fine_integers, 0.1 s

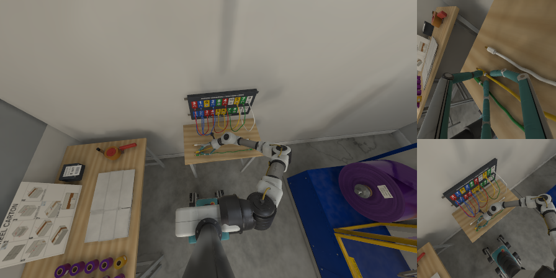R 497 13 20, 0 73 -68, 0 -68 -73, 21, tips 0 -17 200, 14 9 199, -15 8 200. Base. Camera 45 -14 1137, 44 -4 -90, -9 -100 0
49747,1338,2039,-23175,19,-30,2060,0,-1658,19958,1418,855,19910,-1496,801,19958,0,0,0

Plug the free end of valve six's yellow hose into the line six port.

49673,1293,1248,-23183,34,-52,2129,0,-1676,19963,1490,810,19958,-1552,841,19961,-5,11,-4
